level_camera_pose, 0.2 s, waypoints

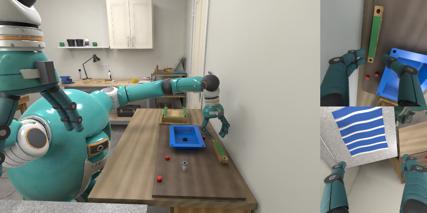R -199 144 260, 0 100 0, 25 0 97, 126, tips 0 -75 146, 12 74 147, -12 74 147. L 245 352 696, 18 98 0, -98 18 -8, 38, tips 0 28 146, 12 -27 146, -12 -27 147. Base. Camera 454, 0 30 95, 100 0 0
R450536315500600500525500597126t500500500i500500500m500500500 L561588424518598500402518492038t500500500i500500500m500500500 B500500500

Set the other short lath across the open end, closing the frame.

L564590418526597500403526501037
